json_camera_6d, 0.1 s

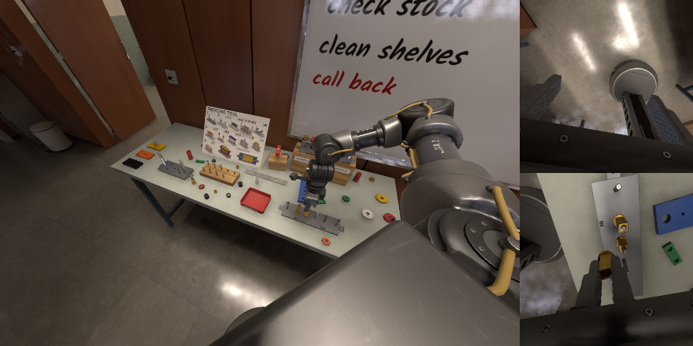R 199 136 724, 0 69 72, 33 -68 65, 13. L -574 130 258, 0 70 72, 88 -34 33, 110. Base. Head -28 46. Camera 746, 0 -70 -72
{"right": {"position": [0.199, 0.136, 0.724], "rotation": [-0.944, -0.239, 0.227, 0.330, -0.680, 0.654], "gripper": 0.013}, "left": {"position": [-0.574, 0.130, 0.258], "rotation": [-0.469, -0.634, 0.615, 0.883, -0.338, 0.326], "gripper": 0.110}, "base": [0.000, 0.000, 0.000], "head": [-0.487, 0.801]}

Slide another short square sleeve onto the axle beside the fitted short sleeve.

{"right": {"position": [0.250, 0.136, 0.725], "rotation": [-0.926, -0.274, 0.261, 0.379, -0.667, 0.642], "gripper": 0.006}, "left": {"position": [-0.574, 0.130, 0.258], "rotation": [-0.469, -0.635, 0.614, 0.883, -0.337, 0.326], "gripper": 0.110}, "base": [0.000, 0.000, 0.000], "head": [-0.487, 0.802]}
